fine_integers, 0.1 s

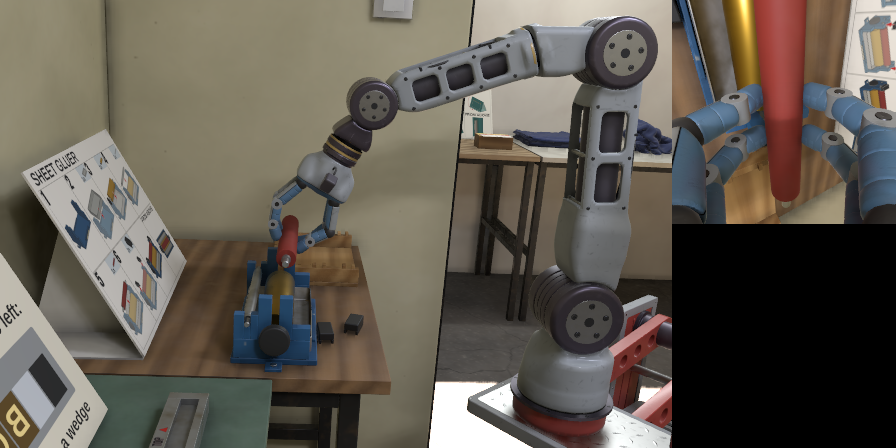R 706 -300 139, 37 -30 -88, 70 -54 47, 24, tips 18 -20 146, 18 20 146, -18 20 146, -18 -20 146. Base. Camera 1342 547 454, -63 -73 -27, -76 64 5
70599,-30020,13948,24045,11800,2813,2388,1834,-2025,14633,1842,1963,14600,-1842,1959,14584,-1842,-2035,14624,0,0,0

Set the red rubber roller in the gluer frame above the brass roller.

74108,-27005,13571,24170,11819,2839,935,1834,-284,13920,1842,-315,13589,-1842,-318,13577,-1842,353,13637,1,-6,1
